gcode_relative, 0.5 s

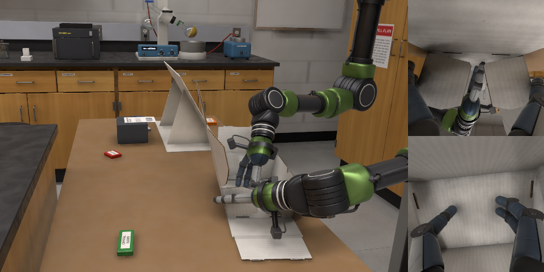R 462 -11 21, 24 -4 -97, -5 -100 3, 70, tips 0 -44 145, 12 42 146, -12 43 146. L 449 97 37, -1 -85 -53, 100 -5 6, 126, tips 0 103 127, 12 -101 129, -12 -102 128. Base. Camera 692 947 464, -12 -95 -29, -99 11 3

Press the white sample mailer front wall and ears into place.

T1 G91 G1 X0.0 Y0.0 Z0.0 A0.0 B0.0 C0.0 S72.4
T2 M100 (thumb) 0.0 -17.5 12.6
T2 M100 (index) 0.0 10.9 8.8
T2 M100 (middle) 0.0 10.3 9.0
